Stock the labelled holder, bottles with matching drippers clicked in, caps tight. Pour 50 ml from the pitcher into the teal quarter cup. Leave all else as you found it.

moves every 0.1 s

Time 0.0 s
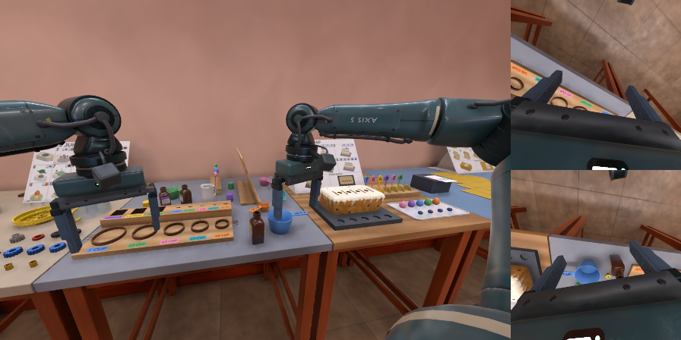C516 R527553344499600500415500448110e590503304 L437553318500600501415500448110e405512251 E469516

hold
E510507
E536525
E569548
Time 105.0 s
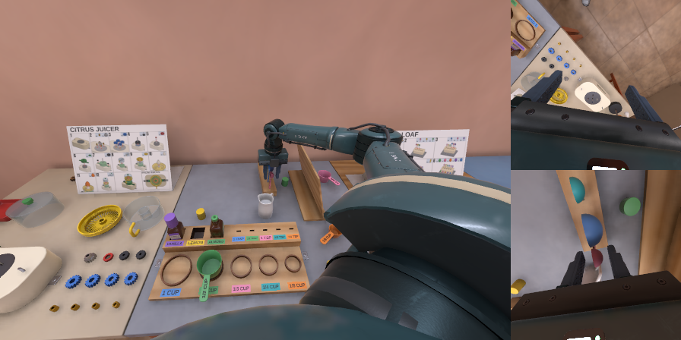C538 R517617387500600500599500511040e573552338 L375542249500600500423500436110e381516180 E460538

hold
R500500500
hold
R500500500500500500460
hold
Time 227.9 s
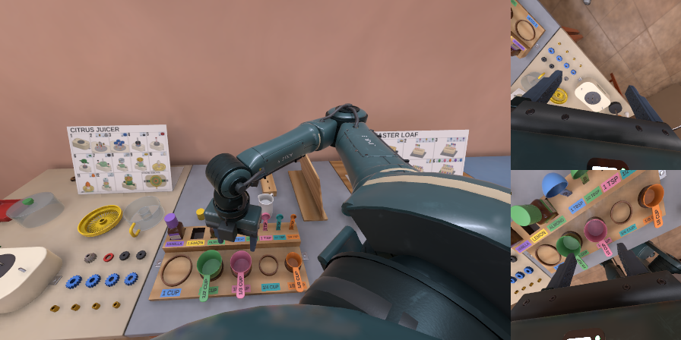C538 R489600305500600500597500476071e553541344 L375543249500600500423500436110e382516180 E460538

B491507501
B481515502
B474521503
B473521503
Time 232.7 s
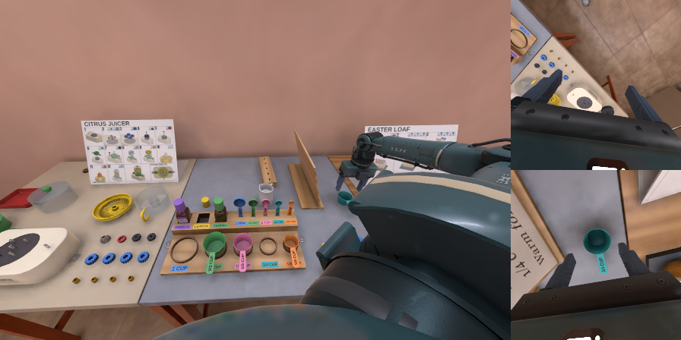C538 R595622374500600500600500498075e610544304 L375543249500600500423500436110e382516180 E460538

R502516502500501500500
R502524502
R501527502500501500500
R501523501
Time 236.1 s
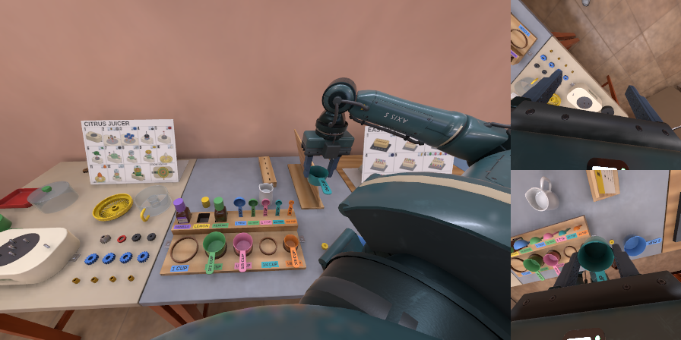C538 R543580343501600501600499501056e609539307 L375543249500600500423500436110e382516180 E460538

R446534466499498501500
R449540467
R453546470
R458550473
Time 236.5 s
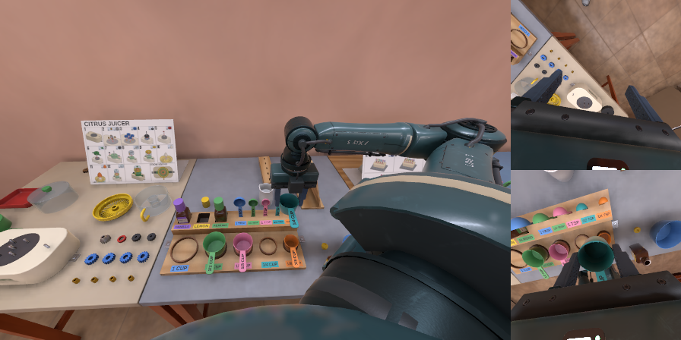C538 R522597330501600501600499502056e599541320 L375543249500600500423500436110e382516180 E460538

R465554476499499501500
R472556480e470519524
R481552486e476517517
R488544491e483515511
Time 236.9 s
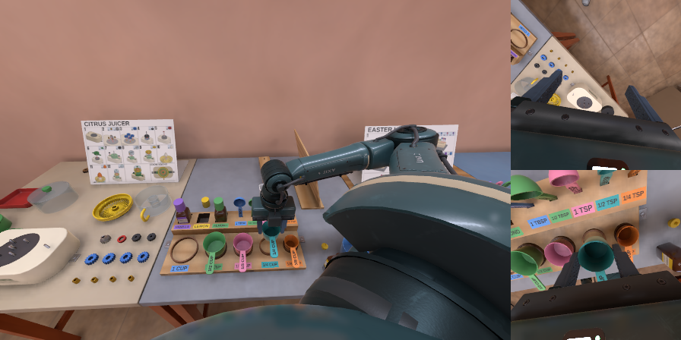C538 R512619324501600501600499503056e586548331 L375543249500600500423500436110e382516180 E460538

R494532495e489511506
R498521497
R500510499
hold
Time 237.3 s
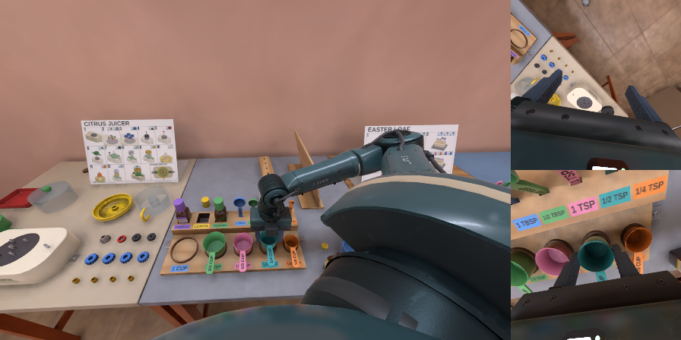C538 R511626323500600501600500503056e583552332 L375543249500600500423500436110e382516180 E460538

hold
R500501499499500500500
R500503499498500500500
R500505499497500500500
R501505499
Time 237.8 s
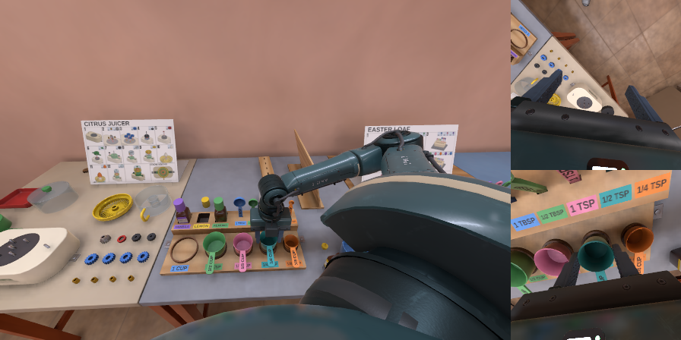C538 R511627323500600498600500503056e583552332 L375543249500600500423500436110e382516180 E460538

R501504499
R500504499499500501500
R500505499
R500506500
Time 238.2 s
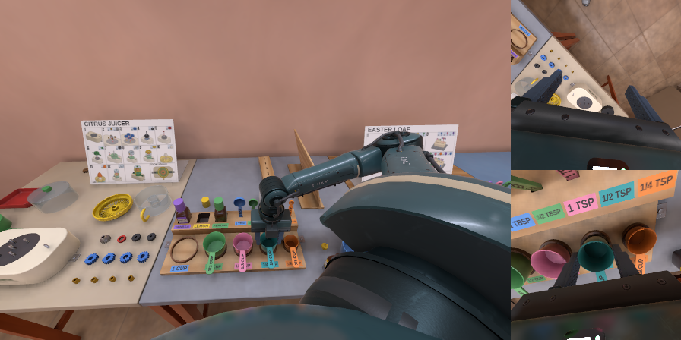C538 R511629322499600497600501503056e583552332 L375543249500600500423500436110e382516180 E460538

R500506500
R500505500
R500505500
R500500500
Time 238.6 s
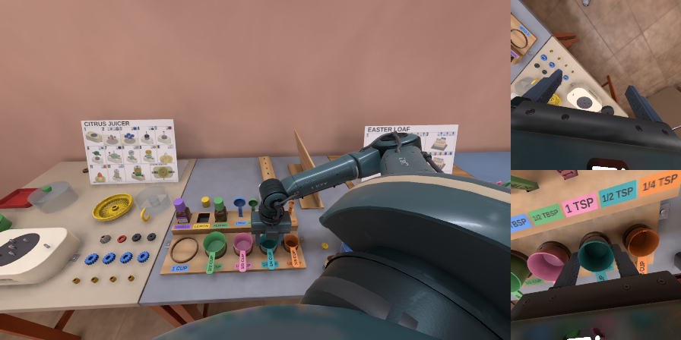C538 R511631322499600497600501503056e583553333 L375543249500600500423500436110e382516180 E460538

hold
hold
hold
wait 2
R500500501500500500511
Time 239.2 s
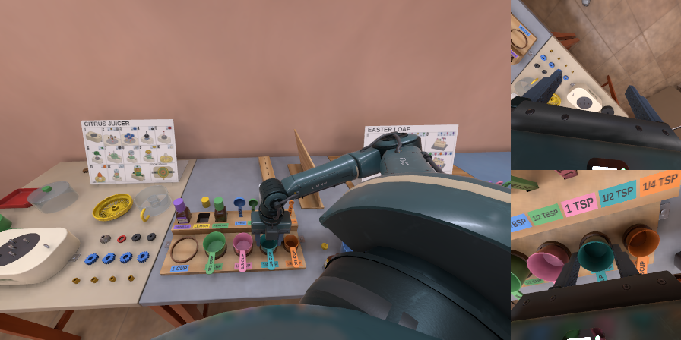C538 R511631322499600497600501503056e583553332 L375543249500600500423500436110e382516180 E460538

hold
hold
hold
R500498500
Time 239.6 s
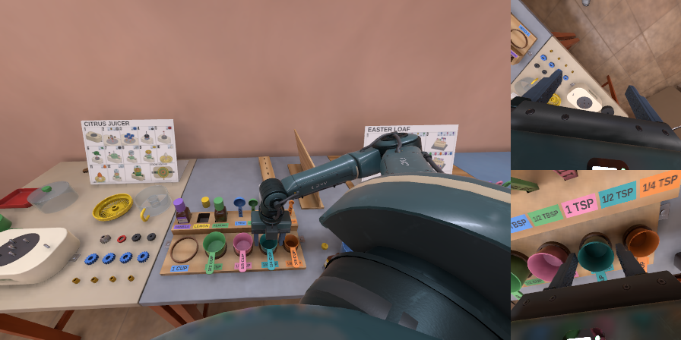C538 R511631322499600497600501503067e583553332 L375543249500600500423500436110e382516180 E460538

R500491500
R501481502500499500540
R508471512501493499500
R518465523501486499500
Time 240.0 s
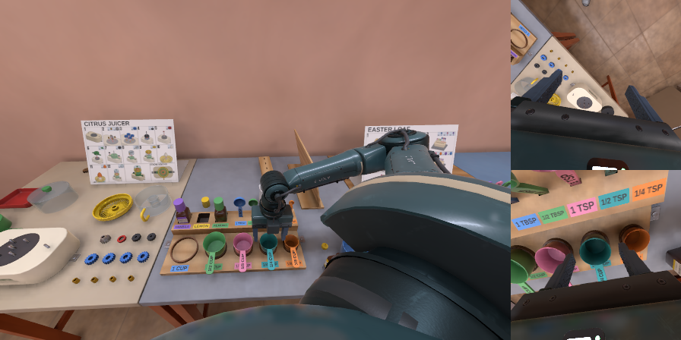C538 R513624324500600497600500507080e585550331 L375543249500600500423500436110e382516180 E460538

R537468526500478500500
R554475523500470500500
R565482513501463500500
R569488502501459500500
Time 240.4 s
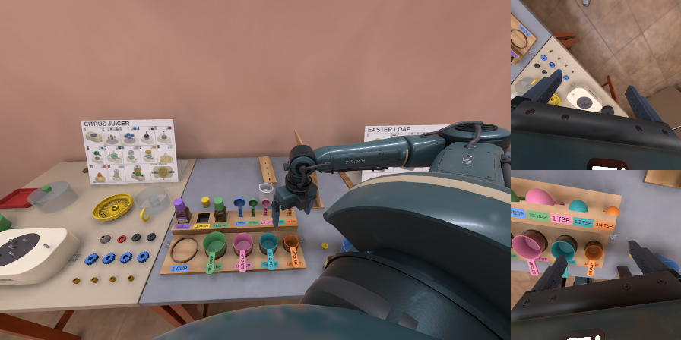C538 R533612333501600498588500547107e603540315 L375543249500600500423500436110e382516180 E460538

R568494492501458500500e539475431
R566498486501459500500e529477429
R563501480500462500500e521476428
R561504475500466500500e510474432
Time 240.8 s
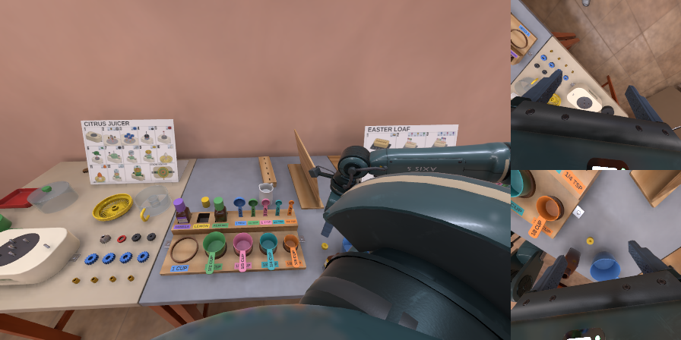C538 R561611328501600500548500588107e616529285 L375543249500600500423500436110e382516180 E460538

R551507474500474500500e503478443
R539510476500482500500e499484457
R524512483500489500500e498492476
R513512490500494500500e499497490
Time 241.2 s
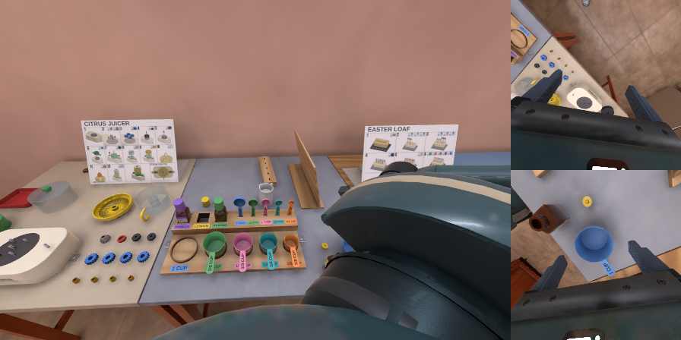C538 R579615318500600500520500598107e617522266 L375543249500600500423500436110e382516180 E460538

R505508496
hold
hold
hold
hold
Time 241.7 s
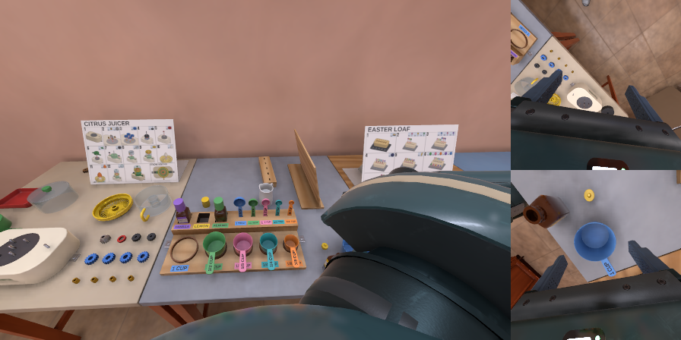C538 R580617317500600500518500598107e617522265 L375543249500600500423500436110e382516180 E460538

R499508500500501500500
R499517499500503500500
R500524500500504500500
R500527500500505500500
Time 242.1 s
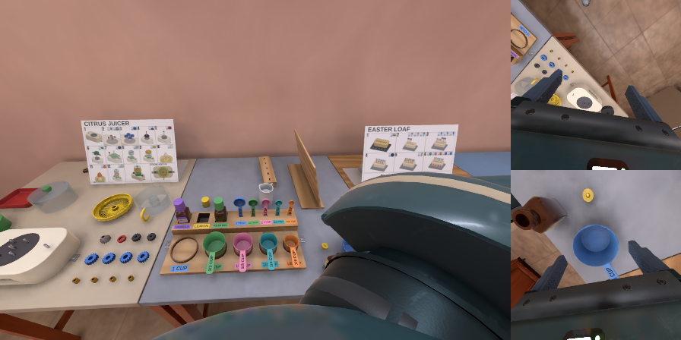C538 R580623317500600500522500598107e618524269 L375543249500600500423500436110e382516180 E460538

R500523499e501512514
R500515499e501509508
R500507500
hold
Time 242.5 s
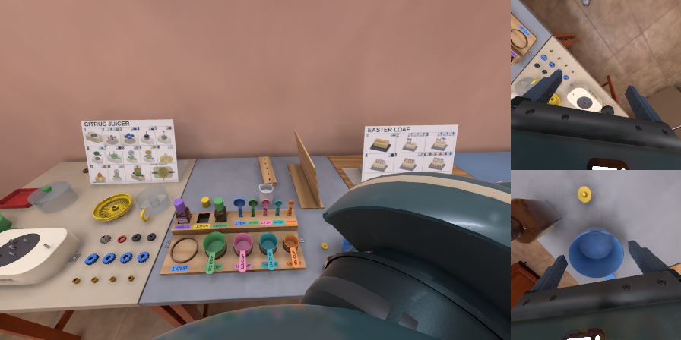C538 R580631317500600500524500597107e618528273 L375543249500600500423500436110e382516180 E460538

hold
hold
R500500500500500499460
R500500500500500499460
R500500500500500500460
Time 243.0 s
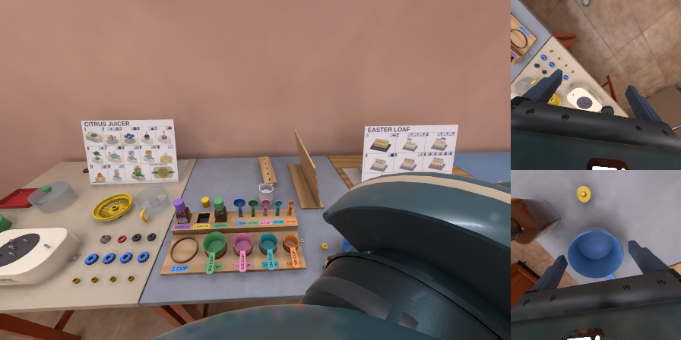C538 R580631317501600500524499597107e618528274 L375543249500600500423500436110e382516180 E460538

hold
hold
R500500500499500500460
R500500500499500500460
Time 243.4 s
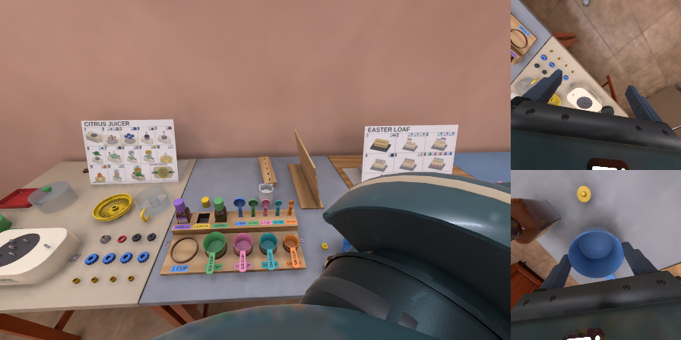C538 R580631317501600500525500597087e618528274 L375543249500600500423500436110e382516180 E460538

R500500500500500500490
R500496500500500500490
R500488500500500500490
R495477502500502500500
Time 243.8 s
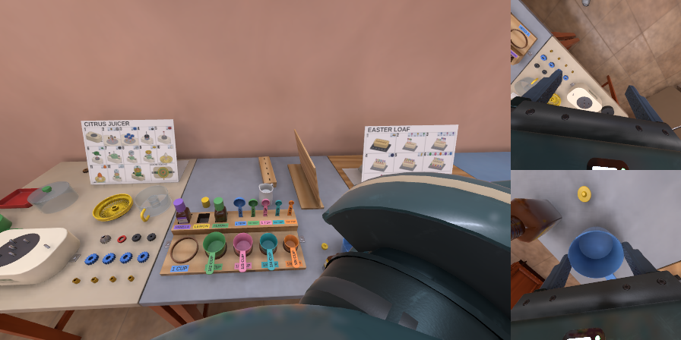C538 R580629317501600500524500597086e618527272 L375543249500600500423500436110e382516180 E460538

R486465507500504500500e499496491
R474459512500507500500
R462458518500510500500
R453461521500512500500
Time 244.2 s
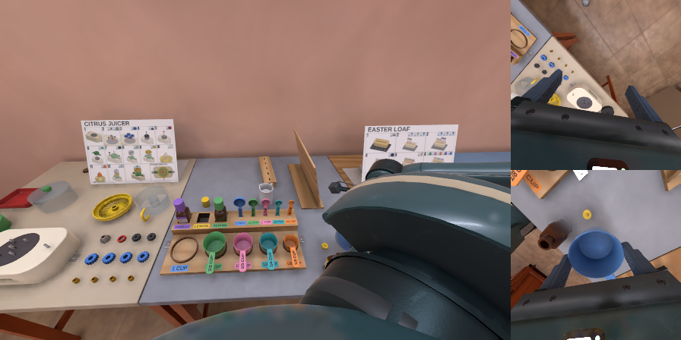C538 R570612322501600500534500594086e618526273 L375543249500600500423500436110e382516180 E460538

R447465523500514500500e495519551
R444470523500516500500e489522561
R441473522500518500500e481523568
R439475521500519500500
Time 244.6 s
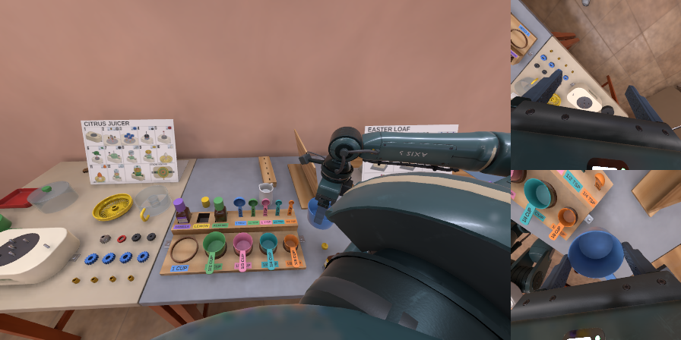C538 R547598331501600499555500584086e613534298 L375543249500600500423500436110e382516180 E460538

R438477520501520500500
R437481517501521500500
R436484515500522500500
R435486514500522501500
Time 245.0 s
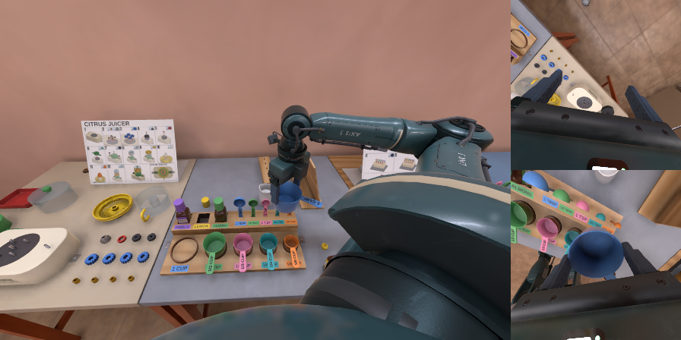C538 R520590339501600499577499563086e593542326 L375543249500600500423500436110e382516180 E460538

R434489511501522501500
R433492508501523500500
R433495504500523500500
R433501500500522500500e433501520
